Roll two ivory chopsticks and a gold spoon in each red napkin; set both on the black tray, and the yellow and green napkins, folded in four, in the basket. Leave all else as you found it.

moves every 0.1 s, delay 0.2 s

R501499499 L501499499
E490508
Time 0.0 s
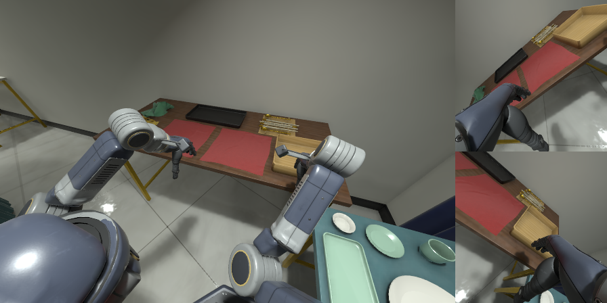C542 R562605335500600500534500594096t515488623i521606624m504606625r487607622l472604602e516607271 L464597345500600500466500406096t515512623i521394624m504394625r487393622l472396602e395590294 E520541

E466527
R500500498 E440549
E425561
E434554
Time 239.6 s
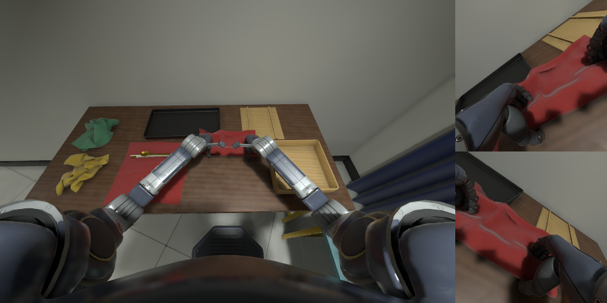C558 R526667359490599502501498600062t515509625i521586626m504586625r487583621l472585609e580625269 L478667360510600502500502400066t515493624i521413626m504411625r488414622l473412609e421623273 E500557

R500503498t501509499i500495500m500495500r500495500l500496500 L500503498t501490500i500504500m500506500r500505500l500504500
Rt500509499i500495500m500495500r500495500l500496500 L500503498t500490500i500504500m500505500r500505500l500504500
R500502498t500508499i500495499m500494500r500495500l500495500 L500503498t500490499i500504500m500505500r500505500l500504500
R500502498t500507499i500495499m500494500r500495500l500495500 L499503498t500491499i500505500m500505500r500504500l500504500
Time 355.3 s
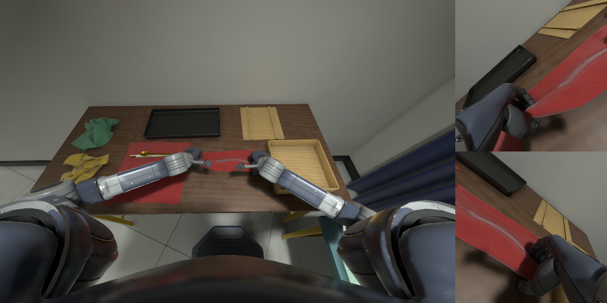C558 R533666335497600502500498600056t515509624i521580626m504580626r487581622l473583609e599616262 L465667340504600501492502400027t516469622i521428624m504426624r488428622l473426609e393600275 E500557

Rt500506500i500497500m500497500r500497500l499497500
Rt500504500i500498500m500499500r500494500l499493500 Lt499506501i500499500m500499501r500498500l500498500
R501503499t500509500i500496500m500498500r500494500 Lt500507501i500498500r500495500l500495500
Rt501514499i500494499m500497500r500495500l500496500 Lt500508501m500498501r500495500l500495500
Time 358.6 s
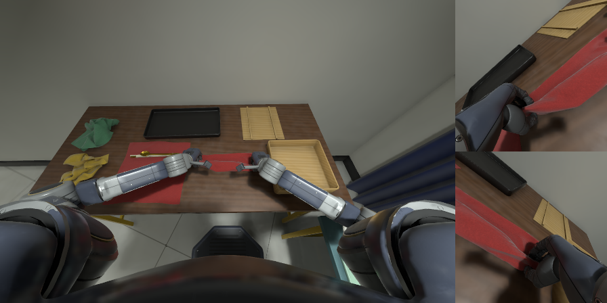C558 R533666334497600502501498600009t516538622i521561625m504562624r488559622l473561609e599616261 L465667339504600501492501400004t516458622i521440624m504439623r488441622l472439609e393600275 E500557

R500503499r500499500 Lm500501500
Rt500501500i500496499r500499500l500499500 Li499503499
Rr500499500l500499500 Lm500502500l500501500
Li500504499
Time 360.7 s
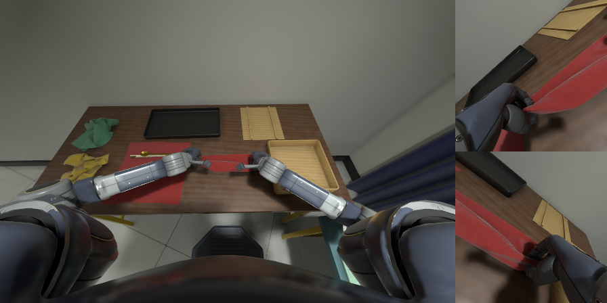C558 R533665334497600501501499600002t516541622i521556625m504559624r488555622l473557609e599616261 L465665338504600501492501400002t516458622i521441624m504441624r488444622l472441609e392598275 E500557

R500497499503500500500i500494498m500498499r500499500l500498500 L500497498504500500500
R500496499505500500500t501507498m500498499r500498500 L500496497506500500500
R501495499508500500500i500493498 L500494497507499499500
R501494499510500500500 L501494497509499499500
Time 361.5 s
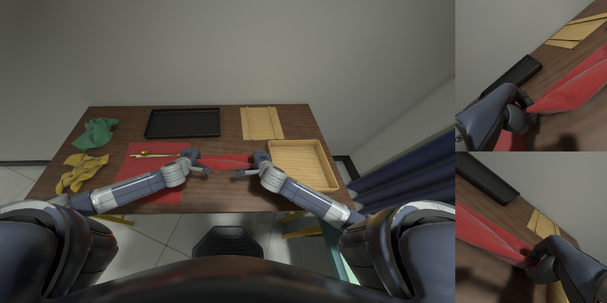C558 R533661335497598518501482598000t516541623i522556625m504556625r488552622l473554609e601616257 L465661338505598518494518402001t516458622i520441624m504441624r488444622l472442609e392602267 E500557

R500495499508500500500 L500495497508499499500
R500497499506500500500 L500496498506499499500
R500498499504500500500 L500498499504499500500
R500499499502500500500 L500499499
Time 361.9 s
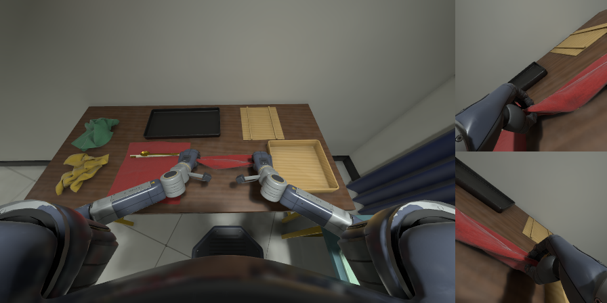C558 R532659335497595531501469595000t516542623i521556625m504556624r488551622l473553609e602616253 L465659338506595530495531405001t516457622i520441624m504441624r488444622l472442609e392606259 E500557

L500499499501500500500
hold
hold
R500498499501500500500 L500499499501500500500
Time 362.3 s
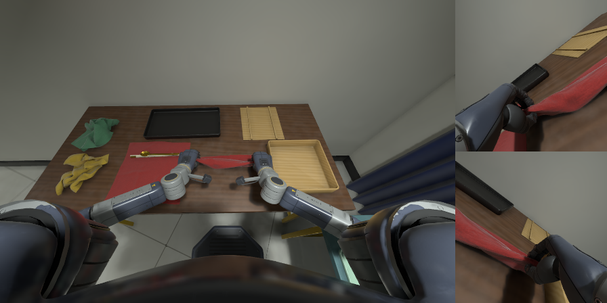C558 R532658335497594534501466594000t516542623i521556625m504556624r488551622l473553609e602616252 L465658338505594534496535406001t516457622i520441624m504441624r488444622l472442609e393607257 E500557

R501497500502500500500 L500498499502500500500
R501496500503500500500 L500496499503499500500
R500495500504500500500 L500495499504499500500e500501498
R500493501506500500500 L500494499505499500500
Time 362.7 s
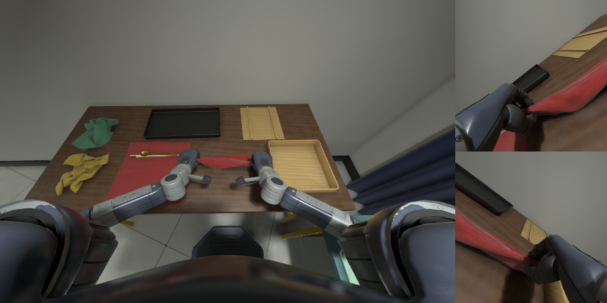C558 R533658335498593536501464593000t516542623i521556625m504556624r488551622l473553609e602616251 L465658338505593536496536407001t516457622i520441624m504441624r488444622l472442609e393608257 E500557

R500492501507500500500 L500493500506499500500
R500492500507500500500 L500493499507499500500
R500492501507500500500 L500493499507499500500
R500492501507500500500 L500492499507499500500
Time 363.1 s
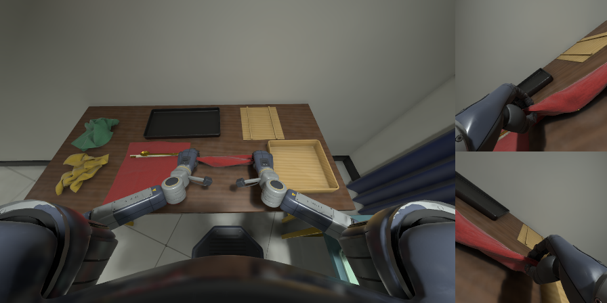C558 R532654336498590544501456590000t516542623i521556625m504556624r488551622l473553609e602616250 L465655338505590543497544410001t516457622i520441624m504441624r488444622l472442609e393609255 E500557

R500493501506500500500 L501493499507499499500
R500493500506500500500 L500493500506499499500
R500494500505500500500 L500495499505500500500
R500496500504500500500 L500496499504500500500
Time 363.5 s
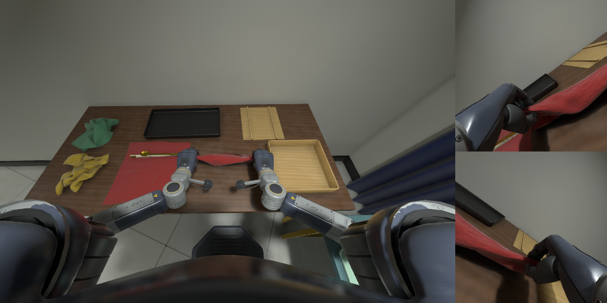C558 R532651337498585552500448585000t516542623i521556625m504556624r488551622l473553609e602616249 L465652339505585553499553415001t516457622i520441624m504441624r488444622l472442609e394610252 E500557

R500497500 L500497499502499500500
hold
hold
hold
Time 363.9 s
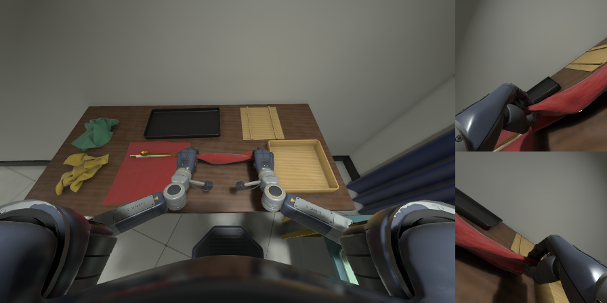C558 R532649338498583556500444583000t516542623i521556625m504556624r488551622l473553609e603616249 L465650339504582556500556417001t516457622i520441624m504441624r488444622l472442609e395610250 E500557

hold
R500501499497500500500 L500501499497500500500
R500503498493500500500 L500503499493500500500
R499506498489500500500 L499506498489500500500
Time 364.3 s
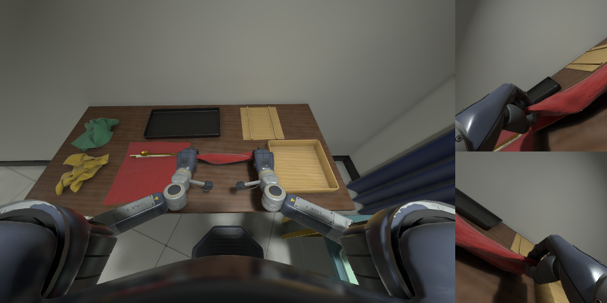C558 R532650338498583556500444583000t516542623i521556625m504556624r488551622l473553609e603616249 L465650339504583556500556417001t516457622i520441624m504441624r488444622l472442609e395611250 E500557

R499508498486500500500 L498508497486500500500
R499509497485500501500 L499508497485500500500
R499509496485500500500 L499508496485500500500
R500509494485500500500 L500508494485500500500
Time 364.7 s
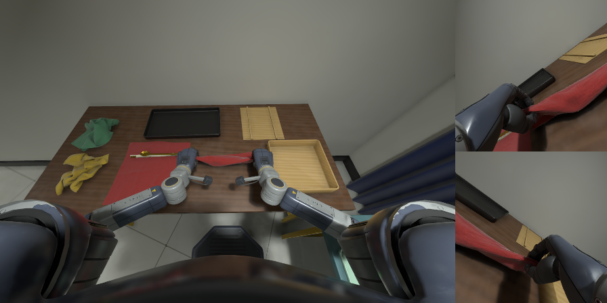C558 R532653337497591540501460592000t516542623i521556625m504556624r488551622l473553609e602616251 L465654338504591540500540408001t516457622i520441624m504441624r488444622l472442609e394610254 E500557

R499509492486500500500 L500509493486500500500
R499509491487500500500 L500509492487500500500
R499509491488500500500 L500509492488500500500
R500508492490500500500 L499508493490500501500
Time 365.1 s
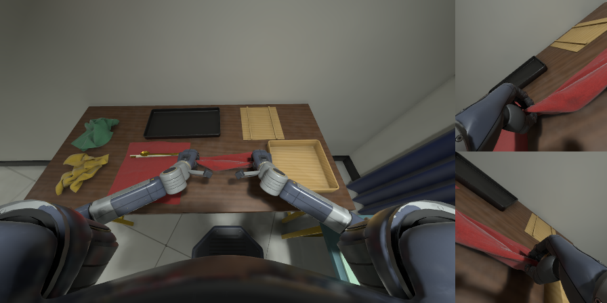C558 R531658334497598519501481598000t516542623i521556625m504556624r488551622l473553609e600617254 L465658335504598519500519402001t516457622i520441624m504441624r488444622l472442609e393607259 E500557

R500508494492500500500 L499508495492500500500
R500508496494500500500 L500507496494500500500
R501507498496500500500 L500506498496500500500
R501506498497500500500 L500506498497500500500
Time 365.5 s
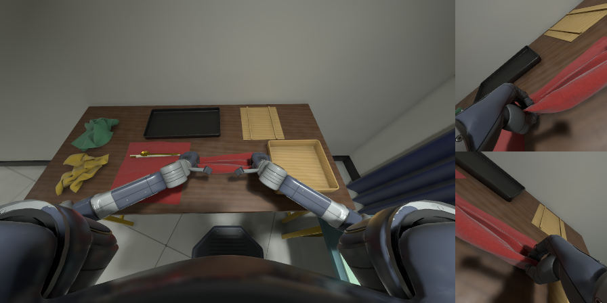C558 R531662330497600505501495600000t516542623i521556625m504556624r488551622l473553609e599618257 L464662332504600505500505400001t516457622i520441624m504441624r488444622l472442609e393606263 E500557

R500505498498500500500 L500505499498500500500
R500504499 L500504499499500500500
R500503499499500500500 L500502499499500500500
R500502499
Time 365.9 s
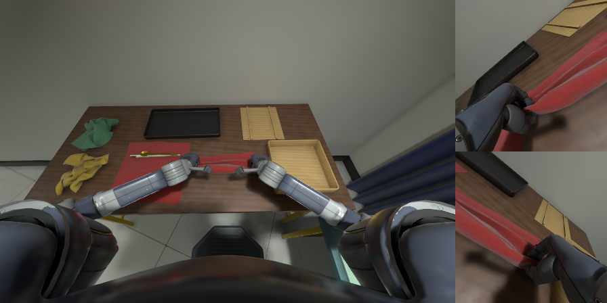C558 R531664330497600501501499600000t516542623i521556625m504556624r488551622l473553609e598618258 L464665331504600501500501400001t516457622i520441624m504441624r488444622l472442609e394606265 E500557

L500500499
hold
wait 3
R500500499501500500500 L500499499
R500498500 L500497500501500500500
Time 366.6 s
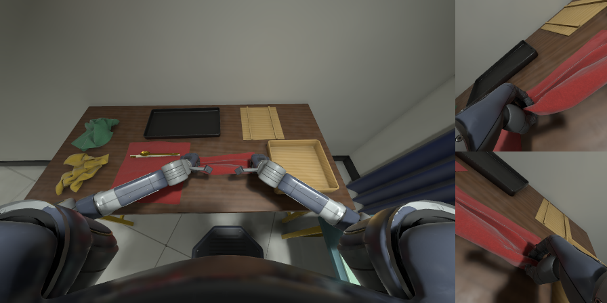C558 R531665330497600500501500600000t515542623i521556625m504555624r488551622l473553609e598618258 L464665331504600500500500400001t516457622i520441624m504441624r488444622l472442609e394606265 E500557

R500496500502500500500 L500495500503500500500
R500494500503500500500 L500494500503500500500
R501492500504500500500 L501493499504500500500
R501490500504500500500 L500491499504500500500
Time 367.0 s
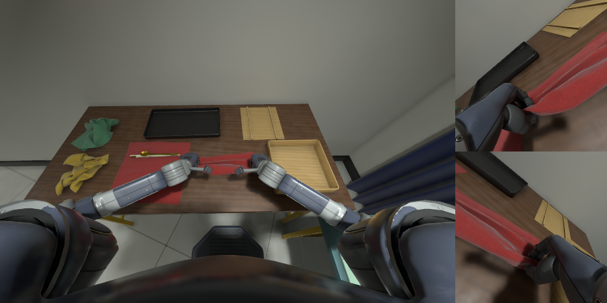C558 R531664330497600502501498600000t515542623i521556625m504555624r488551622l473553609e598618257 L464664332504600503500503400001t516457622i520441624m504441624r488444622l472442609e394606264 E500557

R500489500505500500500 L500490500504500500500e497497499
R500489500505500500500 L500490501505500500500
R500488502505500500500 L501489501505500500500
R500485504506500500500 L501486502506500500500
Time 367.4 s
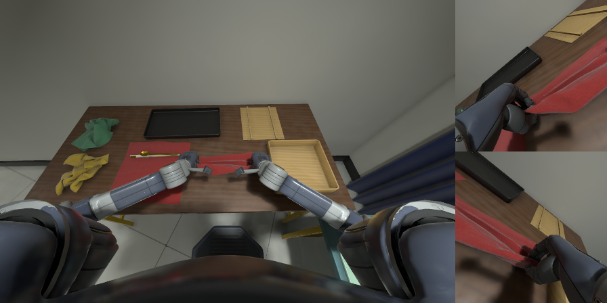C558 R531660331497600509501491600000t515542623i521556625m504555624r488551622l473553609e599618257 L464660332504600509500509400001t516457622i520441624m504441624r488444622l472442609e393606263 E500557

R501482505507500500500 L500482504507500500500
R501480507507500500500 L500480506507500500500
R501479508507500500500 L500479507508500500500
R500479508508500500500 L501479508508500500500
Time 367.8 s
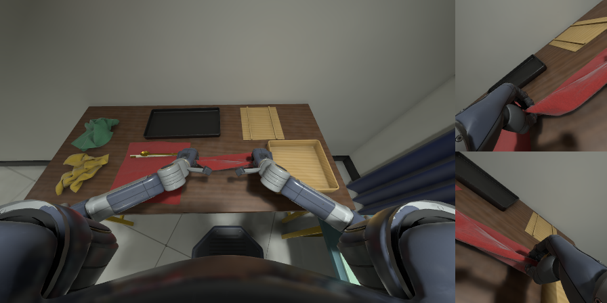C558 R532653333497598518501482598000t515542623i521556625m504555624r488551622l473553609e600617256 L465654334504598518500518402001t516457622i520441624m504441624r488444622l472442609e393606262 E500557

R501480509507500500500 L501480507507500500500
R500481509506500500500 L501481507506500500500
R500482508505500500500 L500483508505500500500e498496506
R500484508504500500500 L500485508504500500500
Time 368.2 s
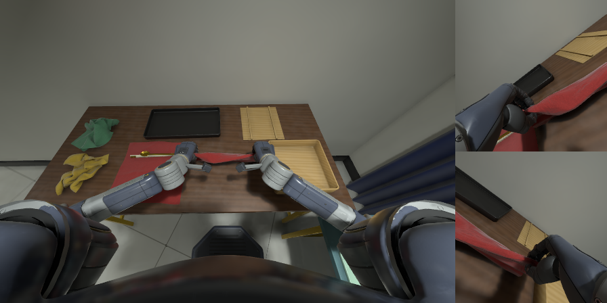C558 R532644338497596528500472596000t515542623i521556625m504555624r488551622l473553609e599617256 L465645338504596528500528404001t516457622i520441624m504441624r488444622l472442609e393606261 E500557

R501484509504500500500 L500485508504500500500
R500484509504500500500 L500484508504500500500
R500484508504500500500 L500484509503500500500
R500486507504500500500 L500486508503500500500
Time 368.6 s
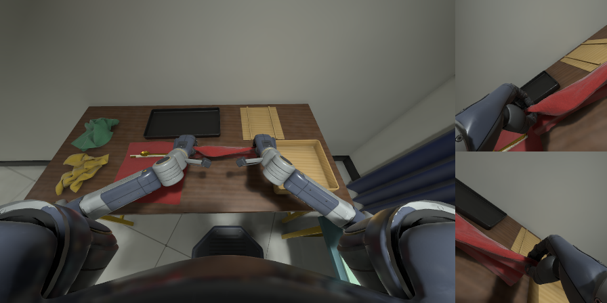C558 R532637342497594534500466594000t515542623i521556625m504555624r488551622l473553609e598617259 L465638342504594534500534406001t516457622i520441624m504441624r488444622l472442609e392605263 E500557

R501487507503500500500 L500488507503500500500
R500489506502500500500 L500490506503500500500
R500492504502500500500 L500493504
R500495502 L500495503
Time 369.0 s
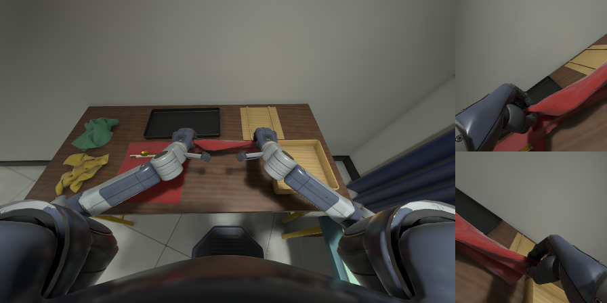C558 R532631346497592538500462592000t515542623i521556625m504555624r488551622l473553609e597618261 L465632346504592538500538408001t516457622i520441624m504441624r488444622l472442609e393604266 E500557

hold
hold
hold
hold
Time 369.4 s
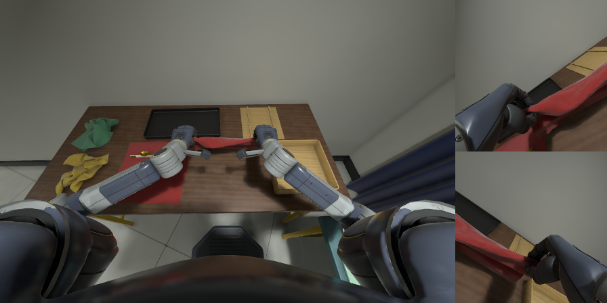C558 R532629347497592539500461592000t515542623i521556625m504555624r488551622l473553609e597617263 L465631348504592539500539408001t516457622i520441624m504441624r488444622l472442609e393604267 E500557

hold
hold
hold
hold
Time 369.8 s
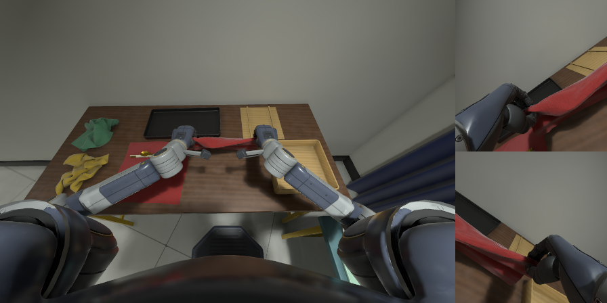C558 R532629347497592539500461592000t515542623i521556625m504555624r488551622l473553609e597617263 L465631348504592539500539408001t516457622i520441624m504441624r488444622l472442609e393604267 E500557

hold
B501502500
B503509500
L500499499 B505521500
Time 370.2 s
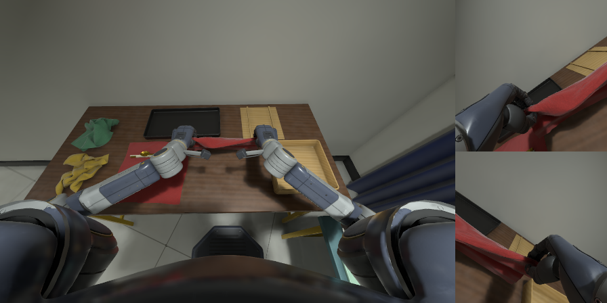C558 R532629347497592539500461592000t515542623i521556625m504555624r488551622l473553609e597617263 L465631348504592539500539408001t516457622i520441624m504441624r488444622l472442609e393604267 E500557

B509534500
B512545500
B514553500
B515559499
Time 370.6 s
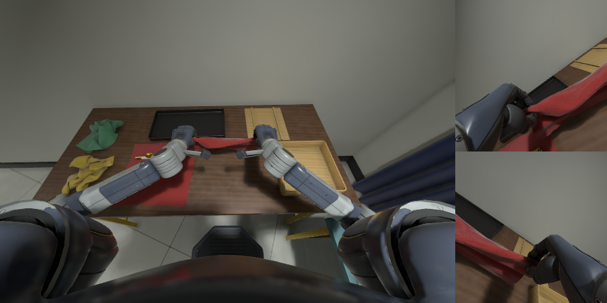C558 R531629348497592539501461592000t515542623i521556625m504555624r488551622l473553609e597618263 L464631348503592539500539408001t516457622i520441624m504441624r488444622l472442609e393604267 E500557

B516561499
B516559499
R501499499 B515556500
B514550500
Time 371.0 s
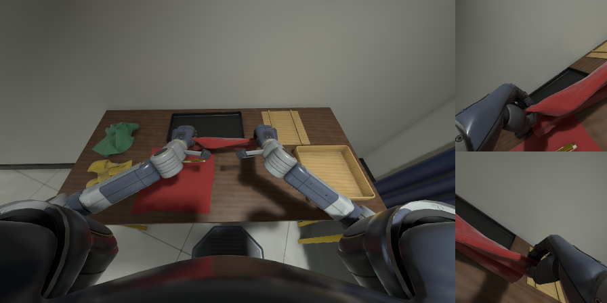C558 R532629347497592539500461592000t515542623i521556625m504555624r488551622l473553609e601617262 L465631348504592539500539408001t516457622i520441624m504441624r488444622l472442609e397604266 E500557

B511542500
B508531500
B505519500
hold
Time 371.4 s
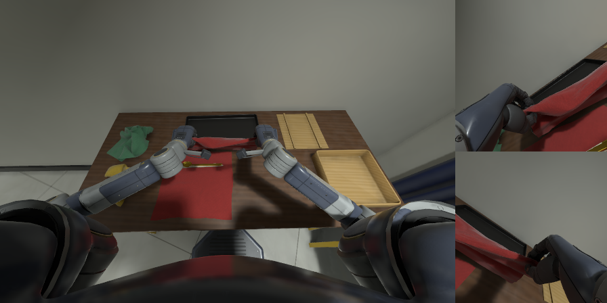C558 R532629347498592539500461592000t515542623i521556625m504555624r488551622l473553609e600617262 L466631347504592539500539408001t516457622i520441624m504441624r488444622l472442609e396604266 E500557

hold
hold
hold
hold
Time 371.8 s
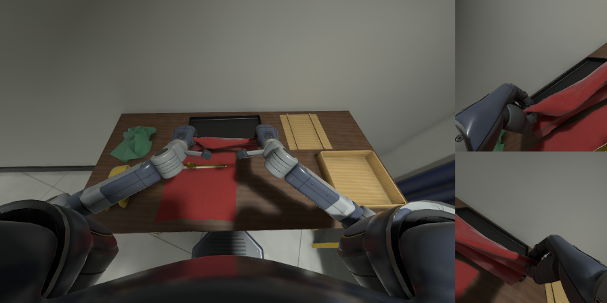C558 R532629347497592539500461592000t515542623i521556625m504555624r488551622l473553609e598617262 L466631347504592539500539408001t516457622i520441624m504441624r488444622l472442609e394604267 E500557

hold
hold
hold
hold
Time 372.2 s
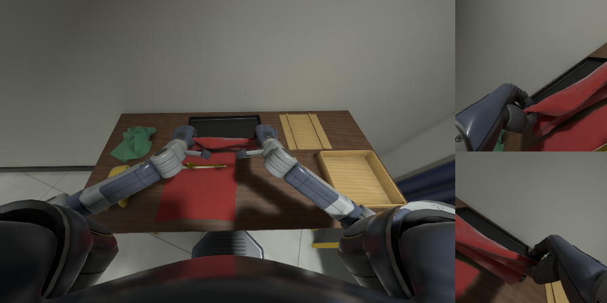C558 R532629347497592539500461592000t515542623i521556625m504555624r488551622l473553609e597617263 L465631348504592539500539408001t516457622i520441624m504441624r488444622l472442609e393604267 E500557

hold
hold
hold
hold
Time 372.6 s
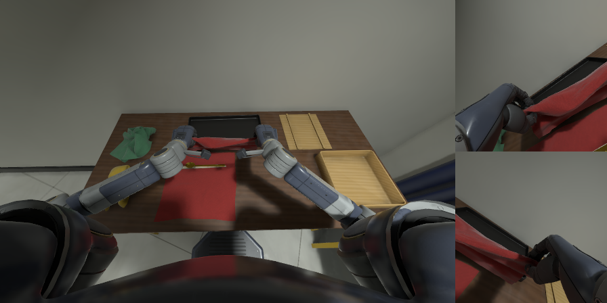C558 R532629347497592539500461592000t515542623i521556625m504555624r488551622l473553609e597617263 L465631348504592539500539408001t516457622i520441624m504441624r488444622l472442609e393604267 E500557

R500500502 L500500501
R500500505 L500500504
R499501510500499500500 L500501509500499500500
R499502515501499500500 L499502513501499500500
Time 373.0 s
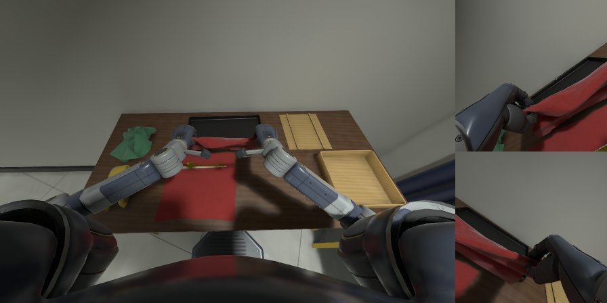C558 R532630348497592539500461592000t515542623i521556625m504555624r488551622l473553609e597618263 L465631348504592539500539408001t516457622i520441624m504441624r488444622l472442609e393604267 E500557

R499502520501499500500 L499502517501499500500
R499502522501499500500 L499502519
R499503524501498501500e500493517 L499503521501499500500
R499503525e501492518 L499503522e505498514
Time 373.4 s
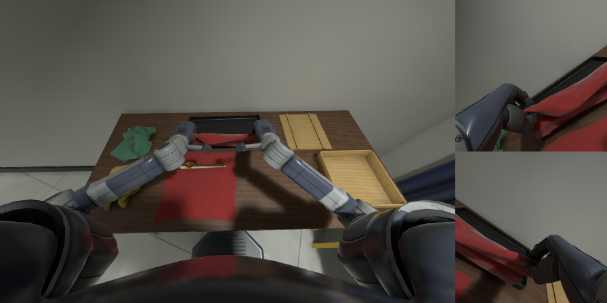C558 R531631356497592540499460592000t515542623i521556625m504555624r488551622l473553609e596617267 L465632355503592539501539408001t516457622i520441624m504441624r488444622l472442609e395605270 E500557

R500503526501499500500 L499503522501498500500e505497514
R499504525501499500500 L499503521e506497513
R499504522 L499504520e506498512
R500505519 L500505518e506499511
